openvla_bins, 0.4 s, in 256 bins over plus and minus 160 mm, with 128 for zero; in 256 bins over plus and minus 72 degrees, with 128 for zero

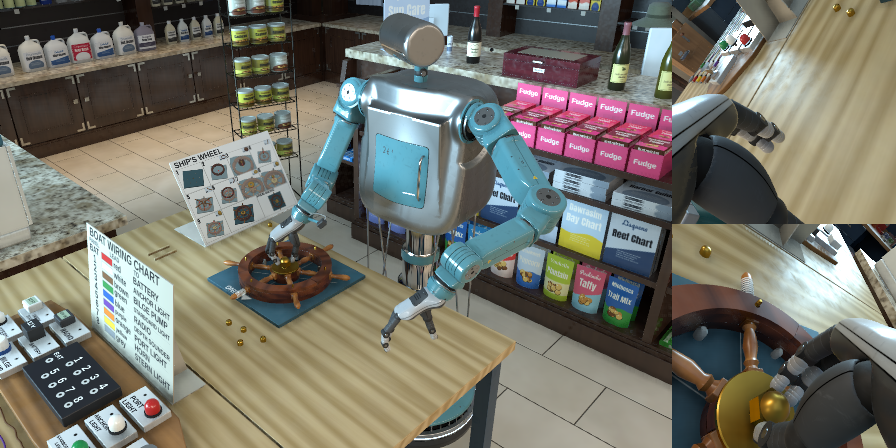R -152 105 1780, 2 88 47, -98 11 -16, 27, tips 14 25 124, 21 68 125, 3 67 125. L 168 262 1362, 3 88 47, 97 -14 20, 96, tips 15 11 123, 21 -104 125, 4 -104 125. Base. Camera 991, -3 -88 -47

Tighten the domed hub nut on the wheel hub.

128 129 128 126 67 95 112 128 121 128 128 134 128 129 135 128 128 128 128 128 128 128 255 128 128 128 128 128 128 128 128 128 128 128 128
